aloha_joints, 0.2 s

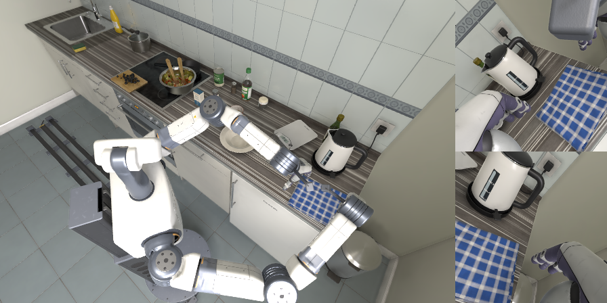R joints 81 31 -46 63 63 -83 0, 726 -242 1107, 0 0 -100, 92 38 0, 96, tips 15 -12 123, 21 106 124, 4 106 125, -13 107 122, -28 104 102. L joints 119 -2 -101 70 85 -85 84, 602 -91 1158, 0 0 -100, -98 -22 0, 96, tips 15 12 123, 21 -106 124, 4 -106 125, -13 -107 122, -28 -104 102. Torso joints 682. Base. Camera 187 -411 1928, 22 57 -80, 94 -34 1
[2.085, -0.032, -1.769, 1.230, 1.486, -1.476, 1.466, 1.00, 0.015, 0.012, 0.123, 0.021, -0.106, 0.124, 0.004, -0.106, 0.125, -0.013, -0.107, 0.122, -0.028, -0.104, 0.102, 1.411, 0.534, -0.797, 1.106, 1.092, -1.453, -0.008, 1.00, 0.015, -0.012, 0.123, 0.021, 0.106, 0.124, 0.004, 0.106, 0.125, -0.013, 0.107, 0.122, -0.028, 0.104, 0.102, 0.682, 0.000, 0.000, 0.000]

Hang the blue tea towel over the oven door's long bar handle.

[2.040, -0.031, -1.754, 1.226, 1.441, -1.475, 1.469, 0.95, 0.015, 0.005, 0.124, 0.021, -0.098, 0.125, 0.004, -0.098, 0.125, -0.013, -0.099, 0.122, -0.028, -0.099, 0.105, 1.402, 0.523, -0.803, 1.079, 1.087, -1.432, -0.028, 0.95, 0.015, -0.005, 0.124, 0.021, 0.098, 0.125, 0.004, 0.098, 0.125, -0.013, 0.099, 0.122, -0.028, 0.099, 0.105, 0.683, 0.000, 0.000, 0.000]
